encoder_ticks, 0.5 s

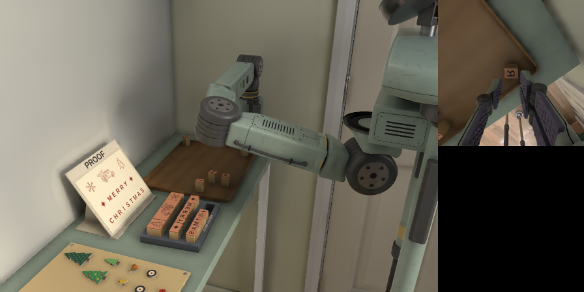R joints -22 103 80 106 75 96 -51, 620 -255 65, 0 0 -100, -57 -82 0, 28. Torso joints 584. Base. Camera 170 936 633, 38 -82 -42, -91 -42 0
1799,3215,2962,3259,2901,3137,1463,28,584,0,0,2048

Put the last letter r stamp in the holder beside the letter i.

1796,3206,2974,3270,2915,3123,1454,28,584,0,0,2048
